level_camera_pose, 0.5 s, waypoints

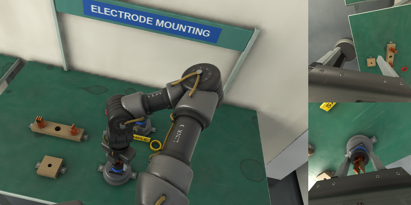R -21 811 384, -1 100 0, 87 1 -50, 59. L -512 641 357, 0 100 0, 53 0 85, 110. Camera 903, 11 76 64, 99 -14 0
R495703346499600500587501450059 L372660339500600500553500585110

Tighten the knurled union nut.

R495703346499600501586500551059
